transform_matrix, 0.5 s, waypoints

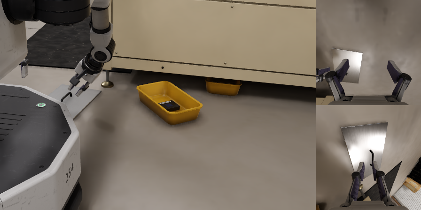R 648 -80 83, 29 51 -81, 10 82 56, 21. L 537 104 158, 0 0 -100, 0 100 0, 96. Camera -715 -532 724, 89 11 -44, 14 -99 5
right matrix: -0.953 0.097 0.289 0.648 0.240 0.823 0.514 -0.080 -0.188 0.559 -0.808 0.083; gripper: 0.021
left matrix: -1.000 0.000 -0.001 0.537 0.000 1.000 0.002 0.104 0.001 0.002 -1.000 0.158; gripper: 0.096

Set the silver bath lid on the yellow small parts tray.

right matrix: -0.952 0.102 0.287 0.682 0.255 0.783 0.568 -0.058 -0.167 0.614 -0.772 0.071; gripper: 0.018
left matrix: -1.000 0.000 -0.001 0.537 0.000 1.000 0.001 0.104 0.001 0.001 -1.000 0.157
